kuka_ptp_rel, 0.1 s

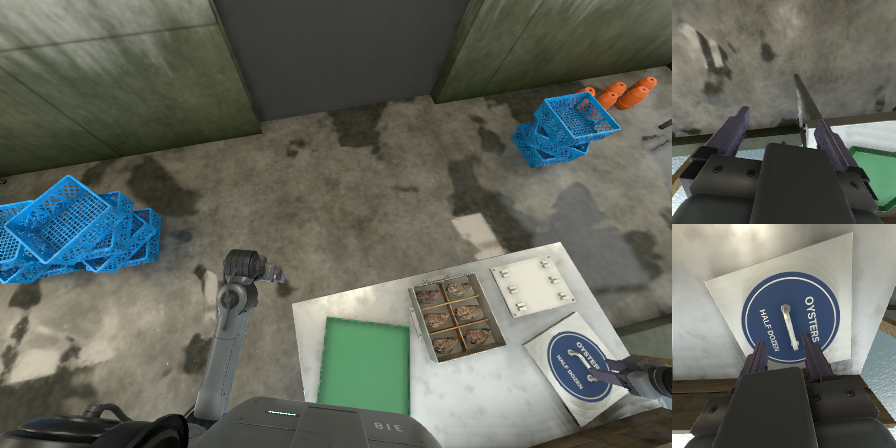R joints -2 93 -64 62 -27 28 51, 140 -791 106, 0 0 -100, 45 -89 0, 50. L joints -22 1 -1 123 3 -101 -2, 304 246 109, 0 0 -100, 0 -100 0, 94. Torso joints 612. Base. Camera 216 6 869, 37 4 -93, 10 -100 0

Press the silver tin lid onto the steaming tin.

R: PTP_REL {A1 0.40, A2 -1.50, A3 0.69, A4 -2.74, A5 -1.55, A6 0.70, A7 -3.21}
